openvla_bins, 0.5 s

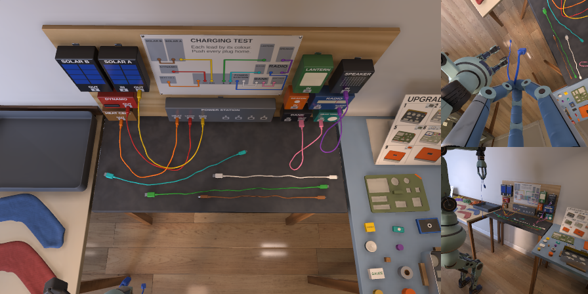R -154 280 512, -2 35 94, 90 -39 16, 0, tips 0 -6 149, 8 4 148, -2 7 145. Base. Camera 1877, 1 -35 -94

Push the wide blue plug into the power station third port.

128 128 128 128 128 128 26 128 128 128 128 128 128 128 128 128 157 109 128
